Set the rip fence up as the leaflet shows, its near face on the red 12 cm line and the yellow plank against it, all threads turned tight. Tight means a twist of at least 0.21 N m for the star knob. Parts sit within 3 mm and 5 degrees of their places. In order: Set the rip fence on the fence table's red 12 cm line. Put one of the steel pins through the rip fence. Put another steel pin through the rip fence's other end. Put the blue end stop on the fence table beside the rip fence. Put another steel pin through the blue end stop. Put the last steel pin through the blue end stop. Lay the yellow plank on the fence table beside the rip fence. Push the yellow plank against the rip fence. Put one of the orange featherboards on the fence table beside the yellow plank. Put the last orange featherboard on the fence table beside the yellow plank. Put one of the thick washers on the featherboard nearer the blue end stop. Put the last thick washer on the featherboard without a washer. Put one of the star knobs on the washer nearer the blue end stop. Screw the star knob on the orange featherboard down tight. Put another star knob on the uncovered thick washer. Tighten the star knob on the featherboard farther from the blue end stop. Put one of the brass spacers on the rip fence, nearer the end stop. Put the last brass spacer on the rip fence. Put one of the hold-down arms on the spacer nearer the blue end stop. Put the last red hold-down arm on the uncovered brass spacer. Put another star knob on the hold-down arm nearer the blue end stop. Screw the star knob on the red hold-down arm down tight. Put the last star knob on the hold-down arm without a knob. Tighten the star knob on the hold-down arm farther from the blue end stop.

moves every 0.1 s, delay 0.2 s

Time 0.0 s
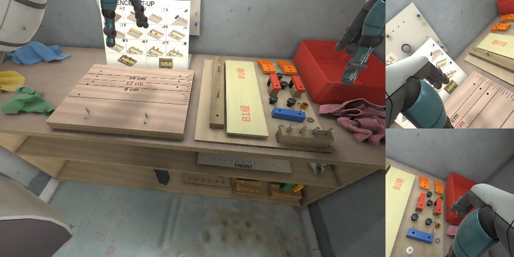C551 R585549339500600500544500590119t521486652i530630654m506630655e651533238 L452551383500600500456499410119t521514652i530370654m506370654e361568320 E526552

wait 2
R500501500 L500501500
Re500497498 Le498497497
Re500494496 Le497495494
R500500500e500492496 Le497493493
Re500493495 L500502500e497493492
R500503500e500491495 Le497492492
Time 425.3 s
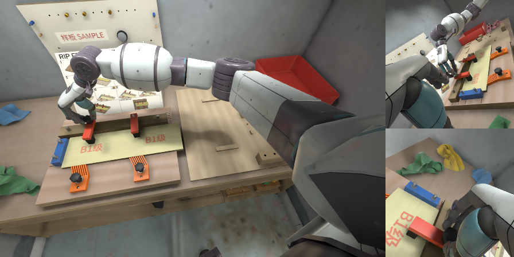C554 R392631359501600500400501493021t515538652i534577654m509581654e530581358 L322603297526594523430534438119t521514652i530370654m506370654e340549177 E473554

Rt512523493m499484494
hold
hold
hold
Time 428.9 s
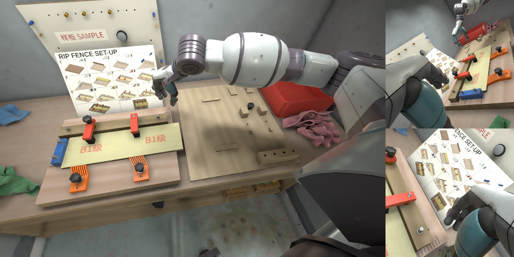C554 R477619377499600500430500571041t522527653i534589654m509588654e612570346 L322603297526594523430534438119t521514652i530370654m506370654e340549176 E473554

R565506513500518499500
R564505514500518499500
R564507513499518499500
R564508514500519500500
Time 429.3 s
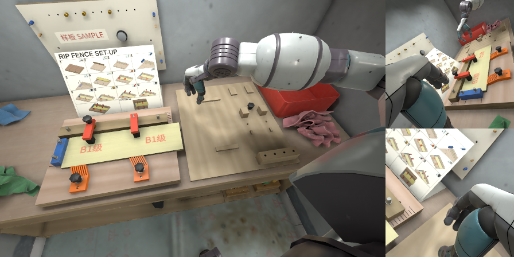C554 R505621383500600500452500588041t522527653i534589654m509588654e632562334 L322603297526594523430534438119t521514652i530370654m506370654e340549176 E473554

R564508514500519500500
R564510513500518499500
R564512513500518499500
R563515513500518499500
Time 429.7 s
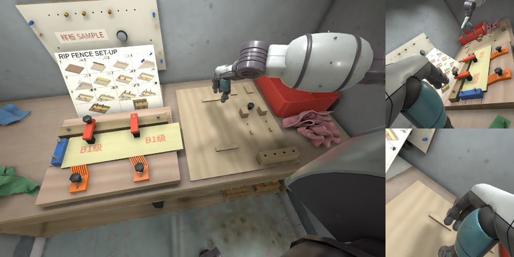C554 R530624388499600499475500597041t522527653i534589654m509588654e646551320 L322603297526594523430534438119t521514652i530370654m506370654e340549176 E473554

R561517513500518499500
R556521512500516499500
R548523510500513499500
R532524506501509499500
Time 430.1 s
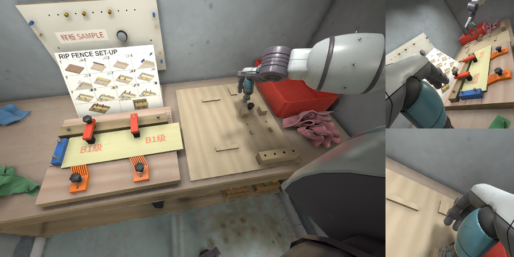C554 R560631394500600499505501600041t522527653i534589654m509588654e654541310 L322603297526594523430534438119t521514652i530370654m506370654e340549177 E473554

R517521503501505500500
R505512502500502500500
R501504500
hold
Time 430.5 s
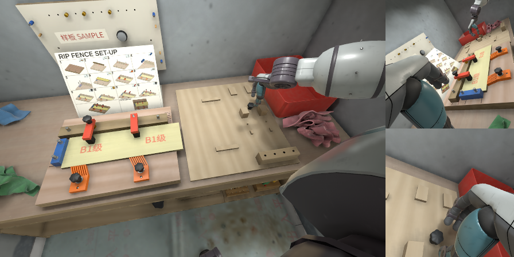C554 R575641397499600499520501598041t522527653i534589654m509588654e656539307 L322603297526594523429534438119t521514652i530370654m506370654e340549176 E473554

hold
hold
hold
R496507505
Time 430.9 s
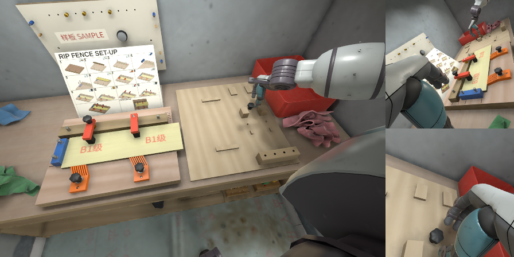C554 R576642397500600499520501598041t522527653i534589654m509588654e656539308 L322603297526594523429534438119t521514652i530370654m506370654e340549177 E473554

R494513508501499500500
R494519507
R496520505
R497519503
